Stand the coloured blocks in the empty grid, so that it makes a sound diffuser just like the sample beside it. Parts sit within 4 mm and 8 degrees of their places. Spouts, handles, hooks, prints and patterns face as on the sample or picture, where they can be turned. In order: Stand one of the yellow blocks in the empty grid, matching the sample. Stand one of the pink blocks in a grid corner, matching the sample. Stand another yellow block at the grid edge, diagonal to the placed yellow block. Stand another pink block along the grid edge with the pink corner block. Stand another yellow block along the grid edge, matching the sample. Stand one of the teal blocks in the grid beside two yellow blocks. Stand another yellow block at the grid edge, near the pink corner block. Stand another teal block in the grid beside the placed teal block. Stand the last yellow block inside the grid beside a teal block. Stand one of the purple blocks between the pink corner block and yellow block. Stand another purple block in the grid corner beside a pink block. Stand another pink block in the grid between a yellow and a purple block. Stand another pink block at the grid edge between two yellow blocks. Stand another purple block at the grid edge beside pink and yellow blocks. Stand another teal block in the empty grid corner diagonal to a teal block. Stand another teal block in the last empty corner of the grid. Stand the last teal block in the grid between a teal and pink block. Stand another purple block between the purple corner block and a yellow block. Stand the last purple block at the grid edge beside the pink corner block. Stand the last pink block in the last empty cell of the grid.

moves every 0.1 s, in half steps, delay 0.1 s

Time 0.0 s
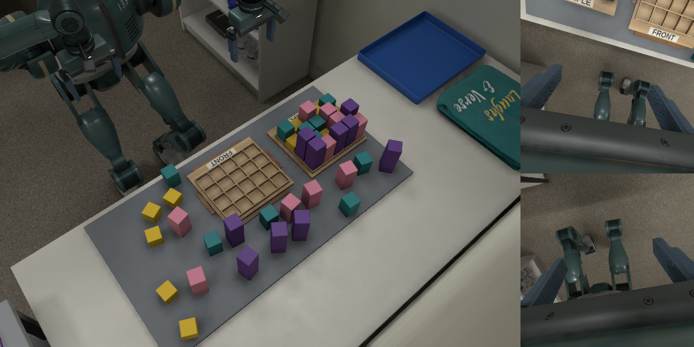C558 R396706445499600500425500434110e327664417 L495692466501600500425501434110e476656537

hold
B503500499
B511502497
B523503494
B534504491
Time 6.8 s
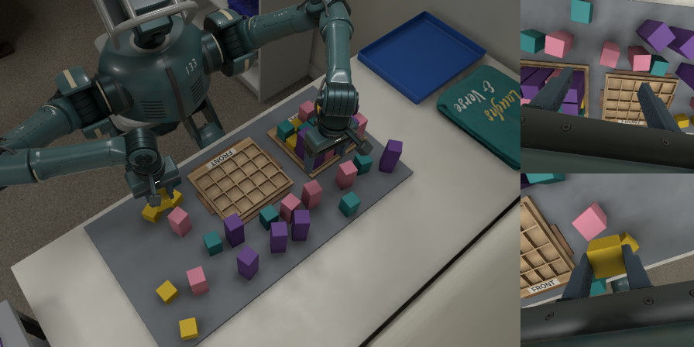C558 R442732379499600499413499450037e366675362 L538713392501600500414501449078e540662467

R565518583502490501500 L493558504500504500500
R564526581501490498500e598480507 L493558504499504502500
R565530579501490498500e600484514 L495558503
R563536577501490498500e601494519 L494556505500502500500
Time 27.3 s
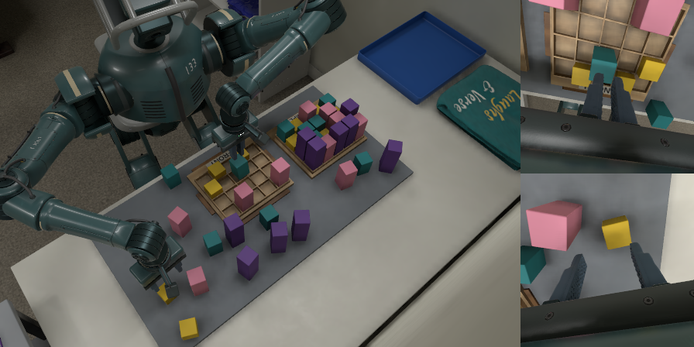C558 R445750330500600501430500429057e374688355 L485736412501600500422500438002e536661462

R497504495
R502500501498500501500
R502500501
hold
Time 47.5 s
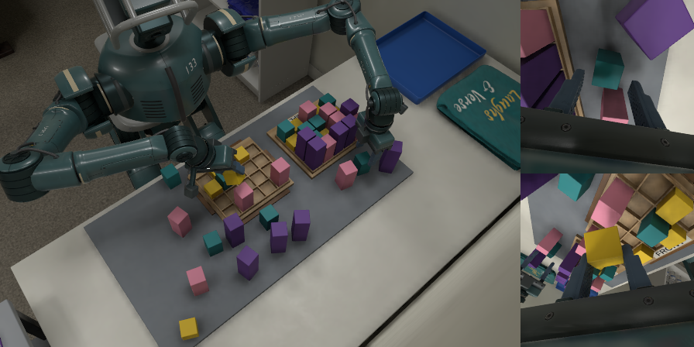C558 R486727397546585526412541523037e389675359 L574746422500600499537499407057e556687495

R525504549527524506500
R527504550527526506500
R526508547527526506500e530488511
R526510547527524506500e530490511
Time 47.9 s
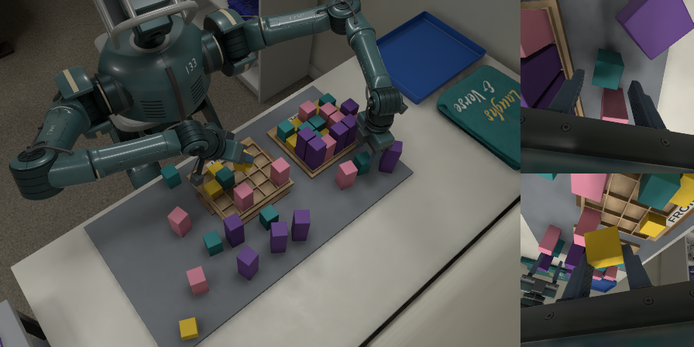C558 R492728408548581535417529548037e396673361 L574746422500600499537499407057e556687495

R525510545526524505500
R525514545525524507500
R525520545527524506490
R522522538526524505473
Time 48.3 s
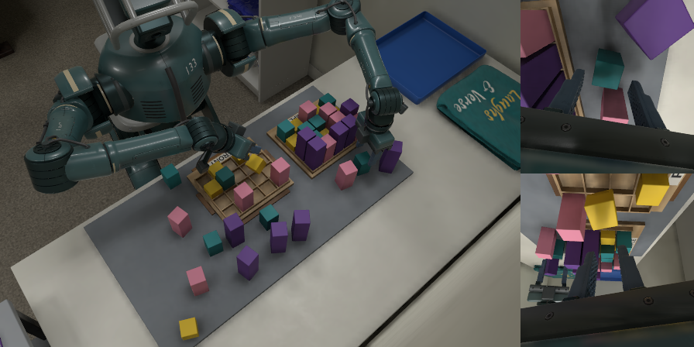C558 R497731418551576541427513567027e403672363 L574746422500600499537499407057e556687495

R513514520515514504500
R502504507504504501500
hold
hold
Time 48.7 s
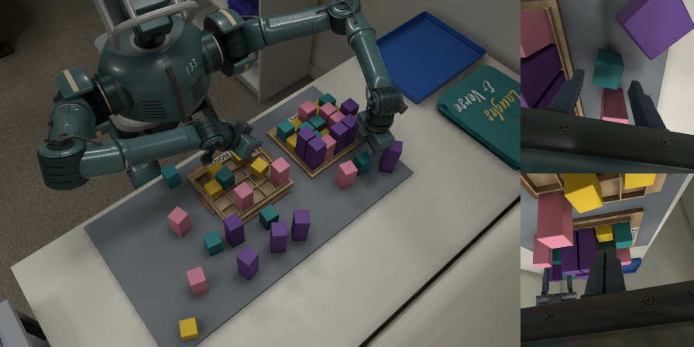C558 R499733422553573543433505574000e406672364 L574746422500600499537499407057e556687495

R500500500500500500500
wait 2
R502504499
R502510499
R502512499496490501500
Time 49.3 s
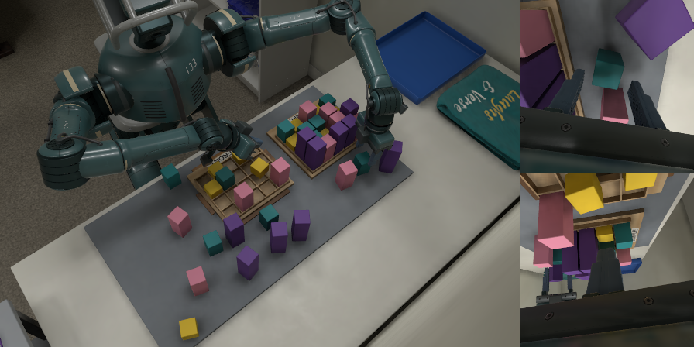C558 R499734422553573543433505574000e406673364 L574746422500600499537499407057e556687495

R501510498489478501500
R499508498484472499500
R498508499481468501500
R498508499483466501500
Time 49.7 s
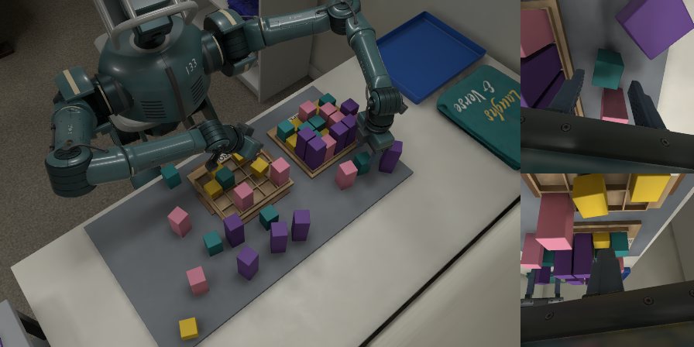C558 R499736422545577545421511561000e408677363 L574746422500600499537499407057e556687495

R499508498483468501540
R499508498483468501540
R499510498483468501540
R499510498483468501540
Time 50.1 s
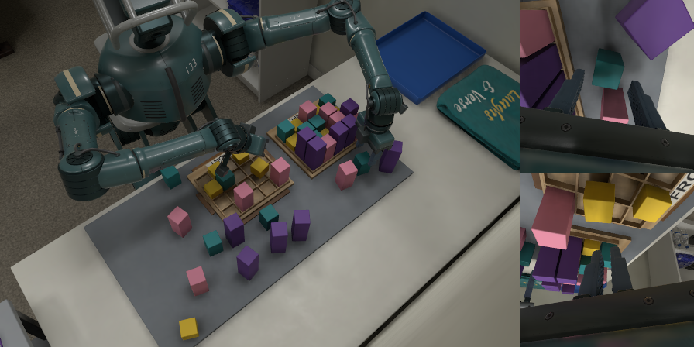C558 R499738421533583544409517537015e413680363 L574746422500600499537499407057e556687495

R499508498483468501537
R499508498483466501500
R499508496483468501500
R499508496481468501500e523494515
